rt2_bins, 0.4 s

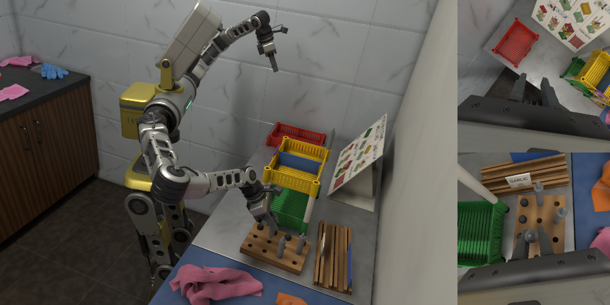R 482 -278 107, 57 -1 -82, -2 -100 0, 19. L 406 332 440, 42 7 -91, 18 -98 0, 30. Base. Camera 399 -1223 936, -8 85 -52, 98 15 9

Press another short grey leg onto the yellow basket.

0 154 142 197 128 129 130 255 128 128 128 128 128 128 186 128 128 128
